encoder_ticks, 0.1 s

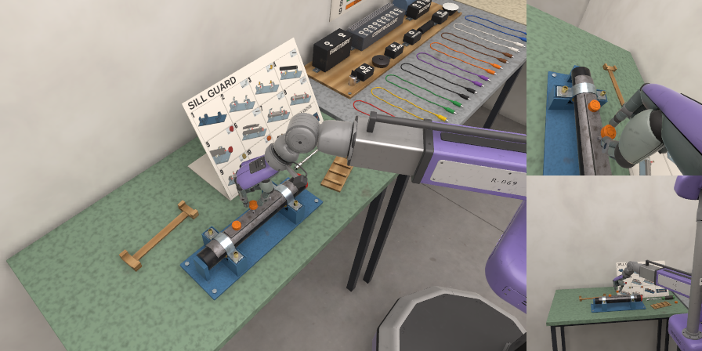R joints -29 92 111 13 -56 -22, 634 380 133, 0 0 -100, 68 73 0, 1, tips 15 32 121, 16 64 122, 7 33 70, -8 29 64, -17 31 56. Torso joints 668. Base. Camera 200 811 929, 45 -48 -75, -75 -66 -2
1718,3090,111,2195,1406,1801,1,15,32,121,16,64,122,7,33,70,-8,29,64,-17,31,56,668,0,0,2048

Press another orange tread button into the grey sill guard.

1718,3089,111,2195,1409,1801,0,16,41,118,17,54,120,7,33,69,-8,29,62,-16,30,57,668,0,0,2048
